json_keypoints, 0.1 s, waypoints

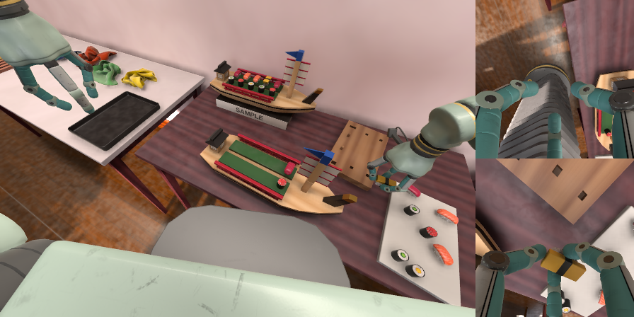R 414 -391 120, 0 0 -100, -34 -94 1, 25, tips 0 -20 146, 18 10 146, -18 10 147. L 368 391 359, 0 0 -100, 100 -6 0, 46, tips 0 31 146, 27 -16 147, -26 -16 147. Base. Camera 97 10 587, 58 8 -81, 14 -99 0
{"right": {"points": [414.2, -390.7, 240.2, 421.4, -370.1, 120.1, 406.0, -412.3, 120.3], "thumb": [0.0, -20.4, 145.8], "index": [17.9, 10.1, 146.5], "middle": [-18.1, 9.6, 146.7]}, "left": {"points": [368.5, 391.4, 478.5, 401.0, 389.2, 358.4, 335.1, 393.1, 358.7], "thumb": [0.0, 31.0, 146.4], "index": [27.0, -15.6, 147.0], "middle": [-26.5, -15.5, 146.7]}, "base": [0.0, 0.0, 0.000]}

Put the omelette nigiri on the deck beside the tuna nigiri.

{"right": {"points": [470.1, -305.2, 271.3, 468.7, -290.4, 151.2, 472.8, -320.8, 151.3], "thumb": [0.0, -18.3, 145.0], "index": [13.4, 8.8, 144.7], "middle": [-12.4, 7.1, 144.7]}, "left": {"points": [367.4, 391.2, 478.7, 400.1, 389.1, 358.7, 334.7, 393.4, 358.8], "thumb": [0.0, 30.7, 146.8], "index": [27.1, -15.8, 146.9], "middle": [-26.6, -15.7, 146.7]}, "base": [0.0, -0.1, 0.000]}
